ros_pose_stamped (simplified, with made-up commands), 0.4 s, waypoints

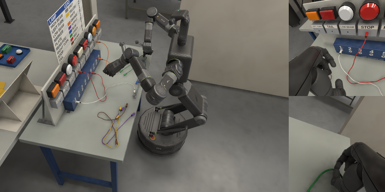R 303 -254 17, 20 -5 -98, -23 -97 0, 0, tips 17 38 107, 19 50 109, 7 46 62, -10 43 55, -22 42 50. L 431 333 278, 23 -26 -94, -76 -65 0, 18, tips 17 -24 106, 17 -70 108, 7 -44 74, -10 -40 66, -21 -39 60. Base. Camera 57 1428 1299, 8 -68 -73, -98 -20 8
right_pose: {position: {x: 0.3033, y: -0.2538, z: 0.0170}, orientation: {x: 0.988, y: -0.115, z: 0.103, w: 0.012}}
right_gripper: {position: 0.0000}
right_thumb: {thumb_x: 0.0174, thumb_y: 0.0380, thumb_z: 0.1074}
right_index: {index_x: 0.0193, index_y: 0.0501, index_z: 0.1087}
right_middle: {middle_x: 0.0068, middle_y: 0.0456, middle_z: 0.0621}
right_ring: {ring_x: -0.0100, ring_y: 0.0434, ring_z: 0.0552}
right_little: {little_x: -0.0218, little_y: 0.0422, little_z: 0.0503}
left_pose: {position: {x: 0.4315, y: 0.3334, z: 0.2775}, orientation: {x: 0.895, y: -0.409, z: 0.161, w: 0.074}}
left_gripper: {position: 0.0183}
left_thumb: {thumb_x: 0.0166, thumb_y: -0.0236, thumb_z: 0.1064}
left_index: {index_x: 0.0170, index_y: -0.0703, index_z: 0.1076}
left_middle: {middle_x: 0.0066, middle_y: -0.0436, middle_z: 0.0744}
left_ring: {ring_x: -0.0097, ring_y: -0.0401, ring_z: 0.0663}
left_little: {little_x: -0.0212, little_y: -0.0388, little_z: 0.0597}
base: {forward: 0.0000, left: 0.0000, turn_left: 0.000}

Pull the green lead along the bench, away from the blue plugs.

right_pose: {position: {x: 0.2811, y: -0.3136, z: 0.0070}, orientation: {x: 0.988, y: -0.117, z: 0.104, w: 0.014}}
right_thumb: {thumb_x: 0.0194, thumb_y: 0.0521, thumb_z: 0.0993}
right_index: {index_x: 0.0222, index_y: 0.0371, index_z: 0.0986}
right_middle: {middle_x: 0.0058, middle_y: 0.0452, middle_z: 0.0619}
right_ring: {ring_x: -0.0108, ring_y: 0.0438, ring_z: 0.0547}
right_little: {little_x: -0.0223, little_y: 0.0422, little_z: 0.0496}
left_pose: {position: {x: 0.4315, y: 0.3334, z: 0.2775}, orientation: {x: 0.898, y: -0.405, z: 0.158, w: 0.072}}
left_gripper: {position: 0.0186}
left_thumb: {thumb_x: 0.0165, thumb_y: -0.0235, thumb_z: 0.1065}
left_index: {index_x: 0.0165, index_y: -0.0706, index_z: 0.1081}
left_middle: {middle_x: 0.0066, middle_y: -0.0436, middle_z: 0.0745}
left_ring: {ring_x: -0.0097, ring_y: -0.0401, ring_z: 0.0665}
left_little: {little_x: -0.0209, little_y: -0.0389, little_z: 0.0596}
base: {forward: 0.0000, left: -0.0001, turn_left: 0.000}
